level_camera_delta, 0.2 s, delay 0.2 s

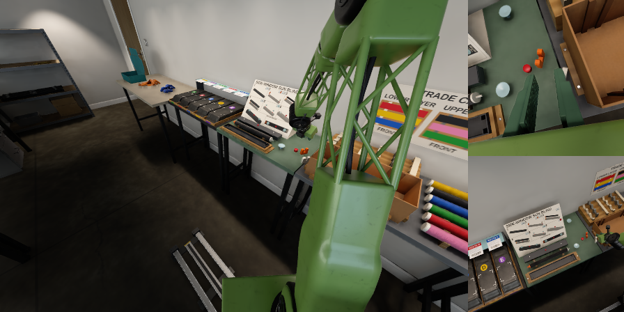R 406 479 745, 51 75 42, 62 2 -78, 24. Base. Camera 1558, 0 63 77, 100 0 0

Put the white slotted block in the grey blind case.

R521558506502532492500 B500500500
